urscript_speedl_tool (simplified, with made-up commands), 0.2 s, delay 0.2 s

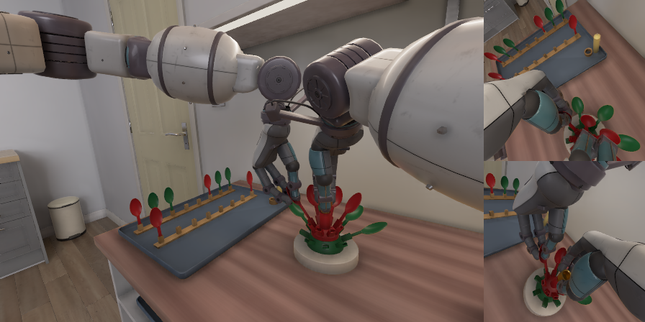R 157 195 451, 0 100 0, 32 0 95, 17, tips 21 39 153, 33 76 153, 9 77 154. L 99 202 504, 38 88 -28, 66 -47 -59, 0, tips 21 -51 152, 32 -63 155, 8 -64 154. Base. Camera 323, -2 23 97, 100 7 0

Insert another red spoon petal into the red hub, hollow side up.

right: speedl(in_tool([0.000, 0.000, 0.000, 0.00, 0.00, 0.00]), a=5)
right: rq_move(251)
right: set_thumb([0.000, 0.000, 0.000])
right: set_index([0.000, 0.000, 0.000])
right: set_middle([0.000, 0.000, 0.000])
left: speedl(in_tool([-0.005, 0.012, 0.001, 0.00, 0.00, 0.00]), a=5)
left: rq_move(255)
left: set_thumb([0.000, 0.000, 0.000])
left: set_index([0.000, 0.000, 0.000])
left: set_middle([0.000, 0.000, 0.000])
set_base([0.000, 0.000, 0.00])
